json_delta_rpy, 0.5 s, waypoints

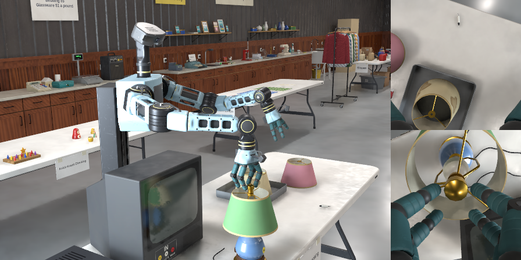R 530 -472 305, 0 0 -100, -72 -70 0, 33, tips 18 -24 131, 19 25 131, -19 24 131, -19 -25 131. L 693 129 342, 45 -8 -89, -17 -99 0, 112, tips 19 94 113, 19 -94 113, -19 -94 113, -19 93 114. Base. Camera 554 -2039 857, -13 97 -22, 99 13 -2

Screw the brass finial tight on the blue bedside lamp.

{"right": {"position": {"x": -2.9, "y": -22.6, "z": -0.3}, "rotation": {"roll": 0.1, "pitch": 0.0, "yaw": 78.5}, "grip": 0.30, "thumb": {"thumb_x": 0.0, "thumb_y": -0.5, "thumb_z": 0.0}, "index": {"index_x": 0.0, "index_y": 0.1, "index_z": -0.1}, "middle": {"middle_x": 0.0, "middle_y": 0.1, "middle_z": -0.1}, "ring": {"ring_x": 0.0, "ring_y": 0.0, "ring_z": -0.1}}, "left": {"position": {"x": 0.1, "y": -0.1, "z": 0.0}, "thumb": {"thumb_x": 0.0, "thumb_y": 0.4, "thumb_z": -0.6}, "index": {"index_x": 0.0, "index_y": -0.6, "index_z": -0.3}, "middle": {"middle_x": 0.0, "middle_y": -0.9, "middle_z": -0.7}, "ring": {"ring_x": 0.0, "ring_y": 1.3, "ring_z": -1.3}}}
